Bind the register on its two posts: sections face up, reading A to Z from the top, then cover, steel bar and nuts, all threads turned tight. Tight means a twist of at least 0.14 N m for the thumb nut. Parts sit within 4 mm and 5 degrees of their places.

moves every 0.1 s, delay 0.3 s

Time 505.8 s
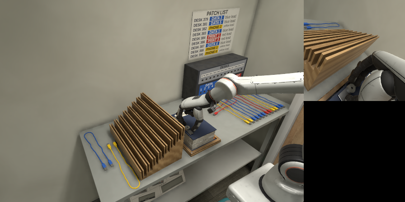C532 R542645424498600502418498558033t521539677i534593678m509594678r486557594l470555585e656558351

R501499501499480501500
R500500501499480501500
R500500501499478501500
R501499501499473500500
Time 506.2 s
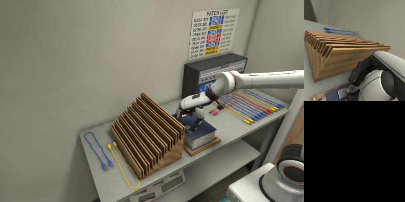C532 R542645424498600501405498531033t521539677i534593678m509594678r486557594l470555585e651557352

R501499501499469500500
R500500502499468500500
R500500502499462500500
R500501501499458499500
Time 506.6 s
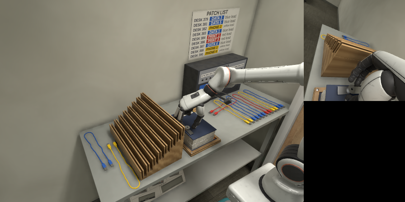C532 R542645424497600500400497496033t521539677i534593678m509594678r486557594l470555585e643556357

R500501500499454499500
R499502499498451499500
R499502500498460499500t500506500i499495500m500495500
R499502500498481498500
